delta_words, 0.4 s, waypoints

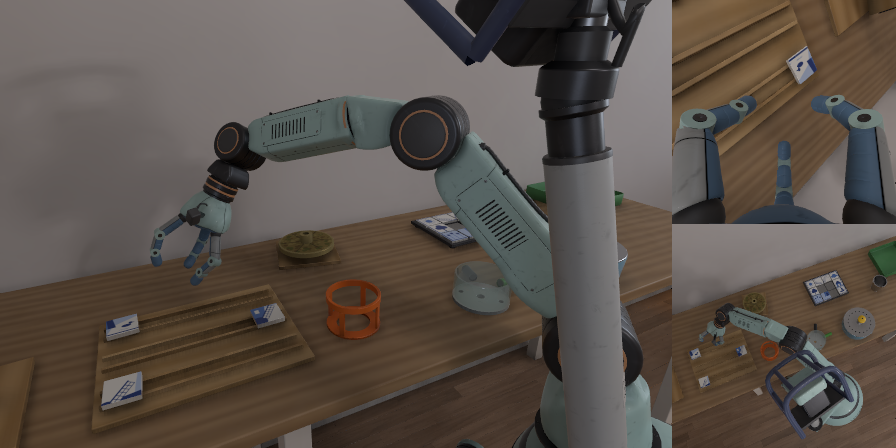R -298 373 697, -48 84 -26, -77 -26 58, 71, tips 0 -43 147, 37 22 147, -38 22 147. Base. Camera 1260, -1 39 92, 100 2 0

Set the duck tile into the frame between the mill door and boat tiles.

R left 92 down 27 near 63 tipnear 1 tipleft 3 open 1t500500500i501500500m500500500 B500500500
